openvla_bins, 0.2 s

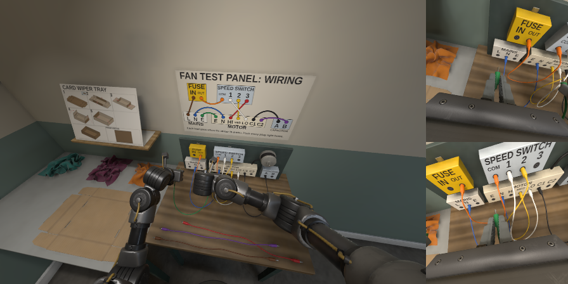R -9 168 716, 12 9 99, 99 10 -13, 10. L -179 154 727, 12 10 99, 99 11 -13, 10. Base. Head 0 40. Camera 1642, 0 -76 -65

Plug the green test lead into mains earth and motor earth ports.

128 128 128 128 128 128 1 129 128 128 128 128 128 1 144 128 132 128 128
